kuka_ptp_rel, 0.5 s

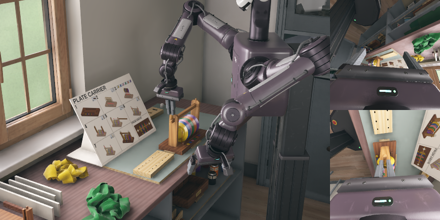R joints 123 40 -130 124 -71 13 -75, 376 -211 211, -7 -13 -99, 87 -49 0, 9. L joints 38 131 -68 131 -34 40 34, 259 366 239, 15 -55 -82, 96 27 0, 110. Torso joints 777. Base. Camera 387 1724 973, 1 -93 -36, -100 -1 0

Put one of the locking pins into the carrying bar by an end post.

R: PTP_REL {A1 -1.32, A2 -0.29, A3 -0.49, A4 -0.53, A5 0.77, A6 -1.27, A7 -0.09}
R: GRIP(0.0)
